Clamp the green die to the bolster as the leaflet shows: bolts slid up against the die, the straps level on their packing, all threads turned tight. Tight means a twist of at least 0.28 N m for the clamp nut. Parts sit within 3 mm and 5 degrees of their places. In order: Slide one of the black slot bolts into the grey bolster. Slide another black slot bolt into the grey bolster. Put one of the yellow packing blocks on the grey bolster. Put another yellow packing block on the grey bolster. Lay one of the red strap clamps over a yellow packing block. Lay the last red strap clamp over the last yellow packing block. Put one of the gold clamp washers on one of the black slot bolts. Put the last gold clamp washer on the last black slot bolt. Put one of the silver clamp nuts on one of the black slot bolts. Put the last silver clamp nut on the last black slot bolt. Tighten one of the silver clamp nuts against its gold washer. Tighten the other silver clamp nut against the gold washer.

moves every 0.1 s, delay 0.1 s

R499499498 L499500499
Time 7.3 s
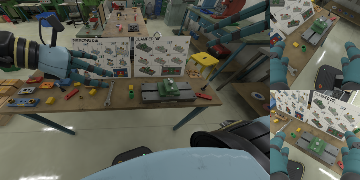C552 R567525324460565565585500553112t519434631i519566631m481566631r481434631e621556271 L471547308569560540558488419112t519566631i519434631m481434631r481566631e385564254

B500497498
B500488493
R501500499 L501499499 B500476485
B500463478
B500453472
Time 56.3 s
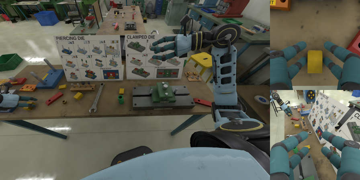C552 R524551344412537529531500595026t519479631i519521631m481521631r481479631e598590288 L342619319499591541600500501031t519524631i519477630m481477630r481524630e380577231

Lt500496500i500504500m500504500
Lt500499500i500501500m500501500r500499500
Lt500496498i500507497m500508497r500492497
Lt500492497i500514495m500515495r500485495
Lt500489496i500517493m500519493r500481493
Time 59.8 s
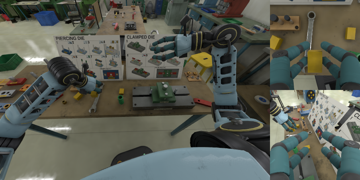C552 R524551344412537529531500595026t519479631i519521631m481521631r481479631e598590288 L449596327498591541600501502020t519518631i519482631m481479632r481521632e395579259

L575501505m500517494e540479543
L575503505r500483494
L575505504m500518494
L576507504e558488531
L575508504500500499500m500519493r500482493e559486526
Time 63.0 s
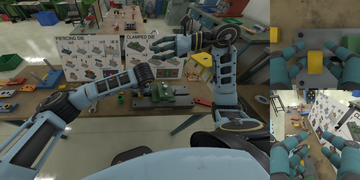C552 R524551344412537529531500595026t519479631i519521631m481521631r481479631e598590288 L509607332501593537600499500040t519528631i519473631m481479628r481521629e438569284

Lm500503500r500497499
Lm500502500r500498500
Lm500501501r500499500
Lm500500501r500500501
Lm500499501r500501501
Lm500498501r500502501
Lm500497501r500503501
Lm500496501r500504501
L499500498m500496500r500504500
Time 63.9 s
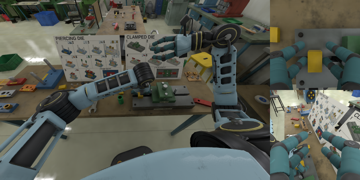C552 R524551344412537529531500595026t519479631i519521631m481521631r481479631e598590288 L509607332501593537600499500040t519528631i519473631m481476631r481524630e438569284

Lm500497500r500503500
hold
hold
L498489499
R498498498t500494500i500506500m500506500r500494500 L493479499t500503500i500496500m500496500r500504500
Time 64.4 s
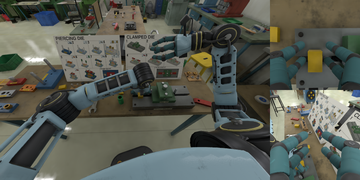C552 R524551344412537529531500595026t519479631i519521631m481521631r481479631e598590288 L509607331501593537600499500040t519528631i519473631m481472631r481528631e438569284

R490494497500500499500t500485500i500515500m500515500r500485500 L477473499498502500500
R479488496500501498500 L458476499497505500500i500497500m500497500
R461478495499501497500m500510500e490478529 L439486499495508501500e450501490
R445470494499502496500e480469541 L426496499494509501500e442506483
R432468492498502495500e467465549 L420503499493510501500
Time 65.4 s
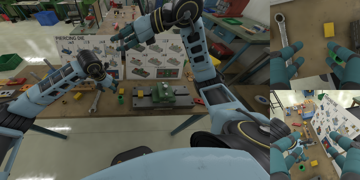C552 R485539341417547530534500594055t519464631i519536631m481536631r481464631e579572312 L461601332506597524598499480046t519531631i519469631m481469631r481531631e404569272

R423527490498503495500 L419506499494510502500
R425533490499502495500 L419507499494510502500
R428539490499502495500 L419507498494510503500
R431543490499502496500 L420506499494510503500
R435548491499502496500 L420506499494510503500
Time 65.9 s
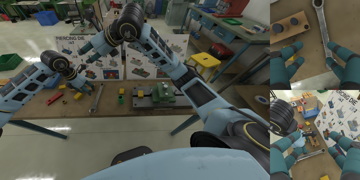C552 R453552338423555531538500593055t519464631i519536631m481536631r481464631e556570317 L427605332506599514594499465046t519531631i519469631m481469631r481531631e389567259

R439552492499502496500e455513489 L421506499494510503500
R443558493499502497500 L421506499494510504500
R447562492499502497500 L421506499495510504500
R451565493499502497500 L423505499495510504500
R454567493499502497500 L428505499496510504500
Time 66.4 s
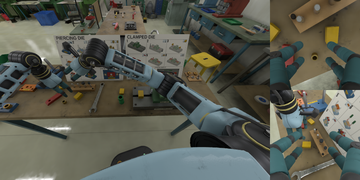C552 R427575336427560532540500592055t519464631i519536631m481536631r481464631e538574313 L393607332504600505587499451046t519531631i519469631m481469631r481531631e385563253

R457567494499501498500 L441504499496508504500
R459564494499501498500 L457503499497506504500
R467552494499501498500 L476501499
R476538495e476498486
R488521496
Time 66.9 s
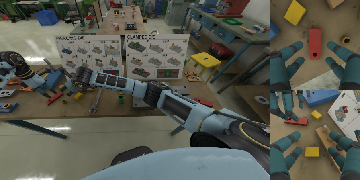C552 R410601334430564532542500591055t519464631i519536631m481536631r481464631e524578305 L372609332501600500582499443046t519531631i519469631m481469631r481531631e387560256

R496509498
hold
hold
hold
hold
hold
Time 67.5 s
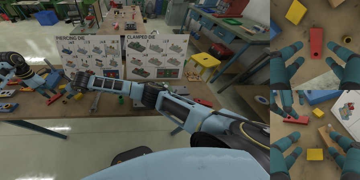C552 R407605334430564532542500591055t519464631i519536631m481536631r481464631e521578303 L371609332500600500582500443046t519531631i519469631m481469631r481531631e387560257

L502499500
R502499499 L503499500
L503498500
hold
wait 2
R502507499
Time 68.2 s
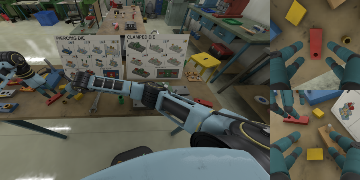C552 R407605334430564532542500591055t519464631i519536631m481536631r481464631e521578303 L372609332500600500582500443046t519531631i519469631m481469631r481531631e387560257

R503516498
R503523498
R503525498
R502523499
R502520499
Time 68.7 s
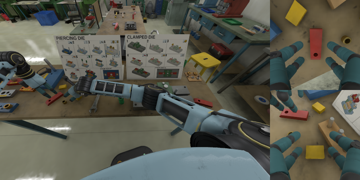C552 R408613333430564532542500591055t519464631i519536631m481536631r481464631e522580302 L372609332500600500582500443046t519531631i519469631m481469631r481531631e387560257

R501513499
hold
hold
Rt500506500i500494500m500494500r500506500
Rt500503500i500496500m500496500r500504500
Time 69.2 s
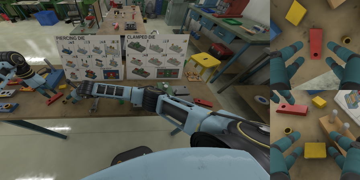C552 R408617333430564532542500591055t519464631i519536631m481536631r481464631e522582301 L372609332500600500582500443046t519531631i519469631m481469631r481531631e387560257

Rt500510498i500484497m500484497r500516497
Rt500505500i500495500m500495500r500505500
Rt500504500i500495500m500496500r500505500
Rt500502500i500496500m500494500r500506499
Rt500511497i500482495m500480495r500520494
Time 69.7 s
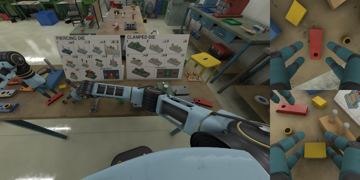C552 R408617333430564532542500591036t519473631i519526631m481529631r481472631e522582301 L372609332500600500582500443046t519531631i519469631m481469631r481531631e387560257

Rt500519494i500471488m500468488r500532487
Rt500516495r500531488
Rt500492503i500514504m500498500r500502500
Rm500497501r500502501
Rr500503501
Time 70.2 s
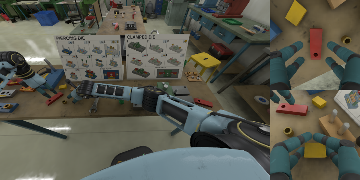C552 R408617333430564532542500591010t519483629i519510626m481528631r481472631e522582301 L372609332500600500582500443046t519531631i519469631m481469631r481531631e387560257

Ri500510503m500495500r500505500
Rm500494499
Rr500506499
Rm500493499
Rm500493499r500507499
Rm500492498 L502504499
Rr500508498 L502512498
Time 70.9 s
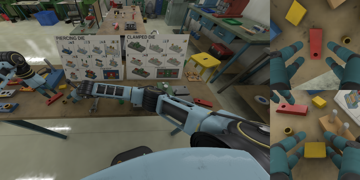C552 R408617333430564532542500591033t519475631i519525631m481528632r481472632e522582301 L372609332500600500582500443046t519531631i519469631m481469631r481531631e387560257

Rm500491498r500509498 L502520497
L502525497
Rm500490498r500509498 L502524497
Rr500510498 L502522498
Rm500489498 L501516499
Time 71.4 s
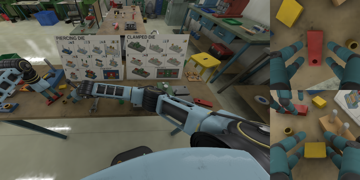C552 R408617333430564532542500591033t519475631i519525631m481528632r481472632e522582301 L372618331500600499582500443046t519531631i519469631m481469631r481531631e387563256

Rr500511498 L501509499
Rm500488497r500511497
Rr500512497
Rm500487497 Lt500488500i500512500m500512500r500489500
hold
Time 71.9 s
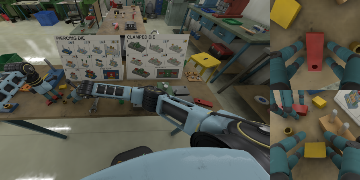C552 R408617333430564532542500591033t519475631i519525631m481528631r481472631e522582301 L372622331500600500582500443045t519531631i519469631m481469631r481531631e387565256

Rm500486497r500513497 Lt500488500i500512500m500512500r500488500
Lt500498499i500504499m500504499r500496499
Rm500485496r500514496 Lt500492497i500514495m500514495r500488496
Lt500485493i500525489m500524489r500478490
Rm500484496 Lt500482492i500528486m500528487r500473488
Rr500515496 Lt500482493i500527488
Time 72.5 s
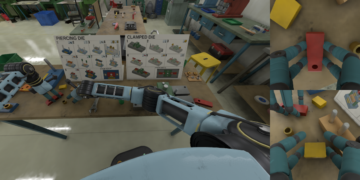C552 R408617333430564532542500591033t519475631i519525631m481528631r481473631e522582301 L372622331500600500582500443026t519521630i519479631m481479631r481521630e387565256

Rm500484496 Li500527488
Rm500483496r500516496
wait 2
Rm500482496r500517496
Rm500482495
Rm500481495r500518495
hold
Rr500519495
Rm500480494
hold
Rr500520494
Rm500479494
R502496499 L502495499
R502490499r500521494 L502489499
R501481499m500478493 L501480499
R501471499r500522494 L502470499
R502468499 L502466498
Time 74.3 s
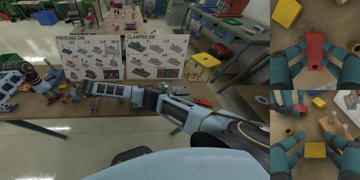C553 R408615333431564532542500591033t519475631i519525631m481527631r481473631e522582301 L372619331500600500582500443026t519521630i519479631m481479631r481521630e387564255

R502471499m500477493 L502469499
R502479499r500523493 L501479498
L501488499
Rm500476493
Rm500476492r500524492
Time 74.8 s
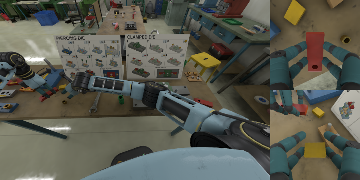C552 R408605333431564532542500591033t519475631i519525631m481527631r481473631e522578304 L372609331500600500582500443026t519521630i519479631m481479631r481521630e386560256

hold
Rm500475492r500525492
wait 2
Rm500475491r500526491 L502498498
Rm500474491 L502499498
hold
Rr500527491
hold
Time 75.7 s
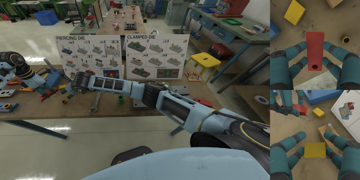C552 R408605333430564532542500591033t519475631i519525631m481527631r481473631e522578304 L372609331500600500582500443026t519521630i519479631m481479631r481521630e387560256

Rm500473490
Rr500528490
L502497499
R502494499m500472490e498496499 L502493499e502497502
R502487499e498489499 L502487499e502490502
R502479498r500529489e498481499 L502479499e502482502
R502471498e498474499 L502471499e501475502
R502467498m500471489e498470500 L502465498e501471503
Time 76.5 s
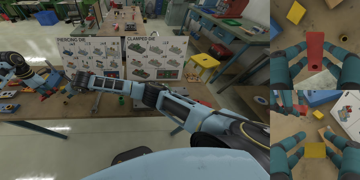C553 R408605333430564532542500591033t519475631i519525631m481527631r481473631e522579303 L372609331500600500582500443026t519521630i519479631m481479631r481521630e387561256

R502466499r500530489e498469500 L502465498e501471503
R502469499e498470499 L501468499e502472503
R502470499m500470489e498471499 L501470499t500483494e502472503
R502471499m500470488r500530488e498471499 L502470499e502472503
R502470499r500531488e498471499 L502469499e501471502
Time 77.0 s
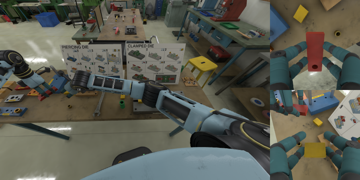C552 R408604333430564532542500591033t519475631i519525631m481527631r481473631e522578304 L372608331500600500582500443026t519521630i519479631m481479631r481521630e387561256

R502470499e498471499 L502470499e501472502
R502471499m500469488e498472499 L502471499e501472502
R502475498r500531487e498473499 L502474498e501474502
R502482498r500532487e498478498 L502480498e502478502
Rm500469487
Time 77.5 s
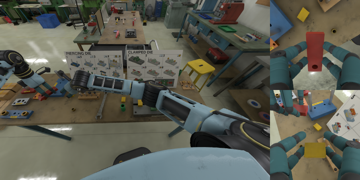C552 R408604333430564532542500591033t519475631i519525631m481527631r481473631e522578304 L372608331500600500582500443026t519521630i519479631m481479631r481521630e387561256

R502495499m500468487
hold
Rr500533486
hold
Rm500467486
hold
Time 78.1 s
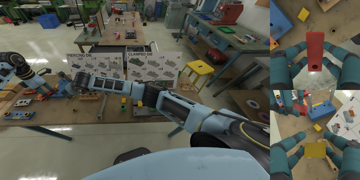C552 R408605333430564532542500591033t519475631i519525631m481527631r481473631e522578303 L372609331500600500582500443026t519521630i519479631m481479631r481521630e387561255

Rr500534486
Rr500534485
B499499500
Rm500466485 B499498500
B499497500
Rr500535485 B499496500
Rm500465485 B498496500
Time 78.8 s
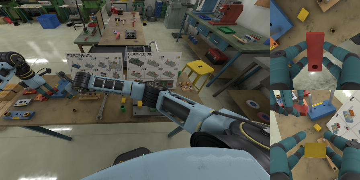C552 R408605333430564532542500591033t519475631i519525631m481527631r481473631e522578303 L372609331500600500582500443026t519521630i519479631m481479631r481521630e387561256

Rr500535484 B498495500
Rm500465484 B498495500
Rr500536484 B498494500
Rm500464484 B497494500
B497493500
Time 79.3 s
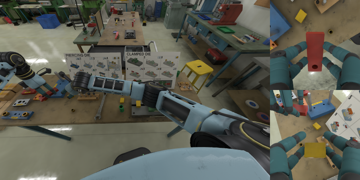C552 R408605333430564532542500591033t519475631i519525631m481527631r481473631e522578303 L372609331500600500582500443026t519521630i519479631m481479631r481521630e387561255

B497493500
Rm500464483r500537483 B497493500
B497492500
Rm500463483 B496491500
B496491500
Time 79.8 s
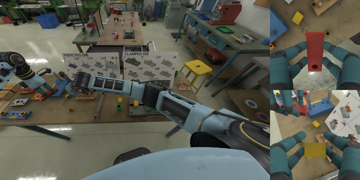C552 R408605333430564532542500591033t519475631i519525631m481527631r481473631e522578303 L372609331500600500582500443026t519521630i519479631m481479631r481521630e387561255

B496491500
B496491500
Rr500538483 L501498499 B496490500
B496490500
Rm500462483 B496490500
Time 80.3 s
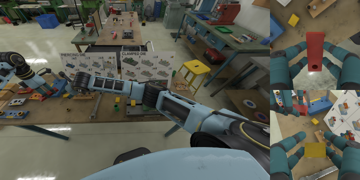C552 R408605333430564532542500591033t519475631i519525631m481527631r481473631e522578303 L372609331500600500582500443026t519521630i519479631m481479631r481521630e387561256

Rr500538482 B495490500
Lt500484494i500527487 B495489500
Rm500462482 B496489500
B496489500
Rr500539482 B495489500
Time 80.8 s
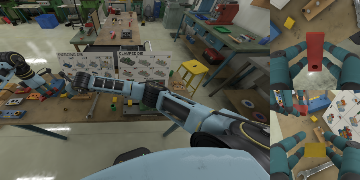C552 R408605333430564532542500591033t519475631i519525631m481527631r481473631e522578304 L372609331500600500582500443026t519521630i519479631m481479631r481521630e387561256

B495489500
Rm500461482 B496490500
B496490501
B496490501
B496490500
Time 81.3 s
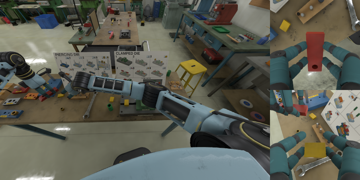C552 R408605333430564532542500591033t519475631i519525631m481527631r481473631e522578303 L372609331500600500582500443026t519521630i519479631m481479631r481521630e387560256

B496490499
B495490500
B496491500
B496491500
B496492500
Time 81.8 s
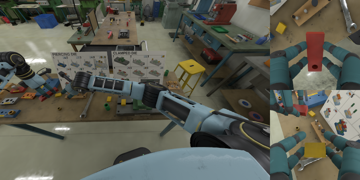C552 R408605333430564532542500591033t519475631i519525631m481527631r481473631e522578303 L372609331500600500582500443026t519521630i519479631m481479631r481521630e386560255

B496492500
B497492500
B497492500
B497493500
B498494500
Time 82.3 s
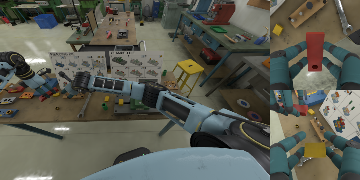C552 R408605333430564532542500591033t519475631i519525631m481527631r481473631e522578303 L372609331500600500582500443026t519521630i519479631m481479631r481521630e387561256

B498495500
B498495500
B498496500
B498496500
B498497500
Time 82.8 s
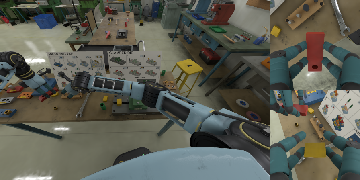C552 R408605333430564532542500591033t519475631i519525631m481527631r481473631e522578303 L372609331500600500582500443026t519521630i519479631m481479631r481521630e387561256

B499497500
hold
B500498500
hold
B498495501
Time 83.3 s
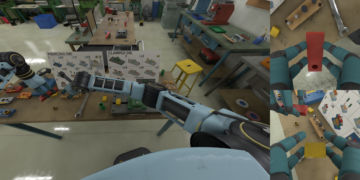C552 R408605333430564532542500591033t519475631i519525631m481527631r481473631e522578303 L372609331500600500582500443026t519521630i519479631m481479631r481521630e387561256

B492483500
B486468500
B482458500
B481456501
Lt500484495m500527487r500474488 B484462500
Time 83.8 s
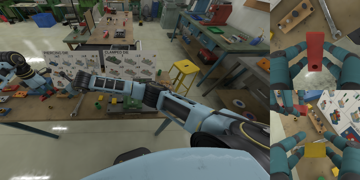C552 R409605333431564533542500591033t519475631i519525631m481527631r481473631e525578304 L374609331501600500582499443026t519521630i519479631m481479631r481521630e388560255

B490476500
hold
hold
R495501499500500499500
R502498498
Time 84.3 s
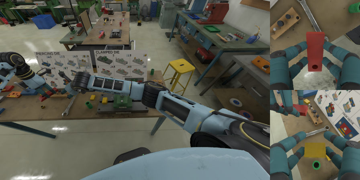C552 R407605333430564532542500591033t519475631i519525631m481527631r481473631e521578303 L371609331500600500582500443026t519521630i519479631m481479630r481521630e386561256

hold
hold
hold
hold
hold
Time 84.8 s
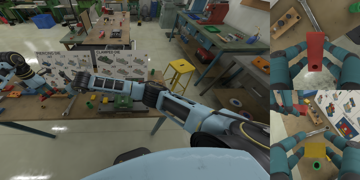C552 R408605333430564532542500591033t519475631i519525631m481527631r481473631e521578303 L372609331500600500582500443026t519521630i519479631m481479630r481521630e386561256

hold
hold
R512492499500499500500
R522486499500498500500
R538475501500496500500
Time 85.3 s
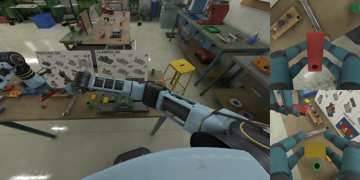C552 R408605333431564532542500591033t519475631i519525631m481527631r481473631e523578304 L372609331500600500582500443026t519521630i519479631m481479630r481521630e387561256

R552468501500494500500
R563464502500492500500
R569466502500491500500
R573475502500491500500
R575485502500490500500e568503505
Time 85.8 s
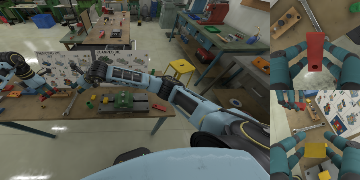C553 R429593333428564527534500594033t519475631i519525631m481527631r481473631e543578312 L372609331500600500582500443026t519521630i519479631m481479630r481521630e387560256

R576496502500490499500
R577505503500490499500
R576513503500490499500
R576519502499491500500
R573525502499491500500
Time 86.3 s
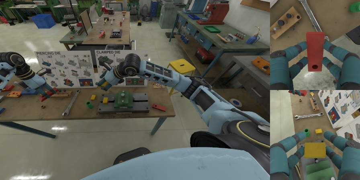C553 R460592334425564517521499598033t519475631i519525631m481527631r481473631e573580311 L372609331500600500582500443026t519521630i519479631m481479630r481521630e386561255

R571530502499491500500
R567537502500491499500
R564543502500492499500
R559550501500493499500
R556553502500494500500
